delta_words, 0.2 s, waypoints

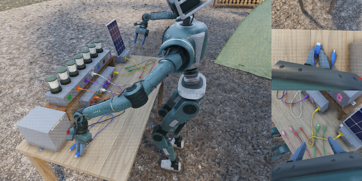R -2 586 1438, -32 88 -35, -73 0 68, 75. L -328 796 539, -18 93 -32, -86 1 51, 17. Base. Camera 813, -3 61 79, 100 5 0

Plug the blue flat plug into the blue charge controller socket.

R right 0 L right 9 up 32 away 8 tipaway 0 close 17 B500500500
